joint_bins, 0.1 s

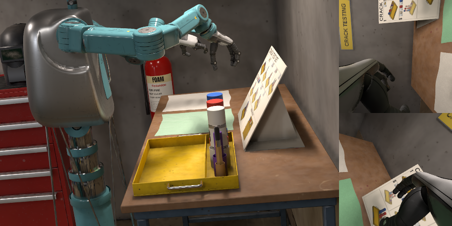R joints 86 41 -75 95 62 -69 36, 583 -167 227, 1 0 -100, 95 32 0, 61, tips 15 9 125, 21 85 125, 4 85 125. L joints 56 25 -55 120 2 -101 10, 536 160 227, 43 56 -71, -86 50 -12, 41, tips 15 -9 117, 15 -85 118, 6 -44 74. Torso joints 348. Base. Camera 193 -2056 595, 8 96 -27, 99 -12 -12

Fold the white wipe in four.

128 127 128 127 128 128 128 163 128 128 128 128 128 128 128 128 128 128 128 128 128 128 129 128 109 128 128 128 128 128 128 128 128 128 128 125 136 133
